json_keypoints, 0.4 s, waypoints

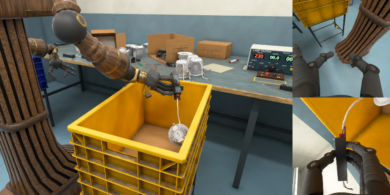R 296 -630 834, 49 -82 -29, 38 50 -78, 20, tips 0 -19 144, 23 19 146, 0 18 146, -23 18 146. L 272 179 756, -39 -70 -59, -86 50 -3, 40, tips 0 30 145, 23 -102 130, 0 -28 147, -23 -99 132. Camera -514 -956 1172, 78 47 -42, 51 -86 0
{"right": {"points": [236.4, -532.0, 868.1, 288.2, -640.3, 849.2, 303.2, -620.5, 818.2], "thumb": [0.0, -19.2, 144.3], "index": [23.0, 18.6, 146.3], "middle": [0.0, 18.1, 146.5], "ring": [-23.0, 17.6, 145.9]}, "left": {"points": [318.8, 263.8, 826.9, 246.0, 194.4, 755.0, 297.6, 164.3, 756.6], "thumb": [0.0, 29.7, 144.8], "index": [23.0, -102.3, 129.5], "middle": [0.0, -27.7, 146.6], "ring": [-23.0, -98.9, 132.5]}}

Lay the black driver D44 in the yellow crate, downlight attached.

{"right": {"points": [229.0, -563.1, 819.3, 286.0, -659.9, 775.3, 295.0, -643.9, 758.8], "thumb": [0.0, 8.8, 130.3], "index": [23.0, 0.0, 139.1], "middle": [0.0, 0.4, 140.2], "ring": [-23.0, 0.0, 139.0]}, "left": {"points": [318.7, 264.0, 826.7, 245.8, 194.6, 754.9, 297.6, 164.4, 756.5], "thumb": [0.0, 29.9, 144.7], "index": [23.0, -102.5, 129.3], "middle": [0.0, -27.8, 146.6], "ring": [-23.0, -102.9, 128.5]}}
